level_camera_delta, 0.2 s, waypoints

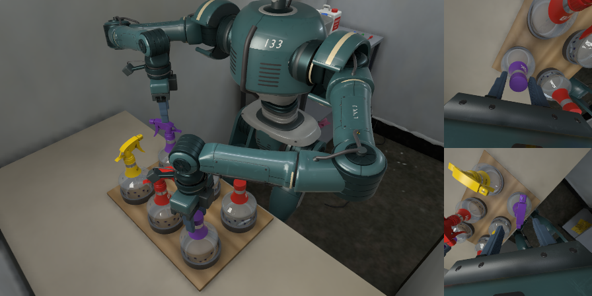R -175 496 741, -1 100 0, -13 0 99, 60. L -69 590 427, 1 100 1, 44 -1 90, 44. Base. Camera 748, -1 65 76, 100 1 0

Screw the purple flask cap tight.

L500500500500481500460 B500500500
